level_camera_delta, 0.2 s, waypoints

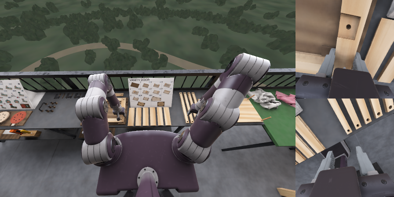R 349 716 301, 0 100 1, 95 0 -31, 53. L -247 874 362, 0 100 1, 100 0 1, 44. Base. Camera 911, 0 85 53, 100 0 0

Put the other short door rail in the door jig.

R500500500 L499501501501500500515 B500500500
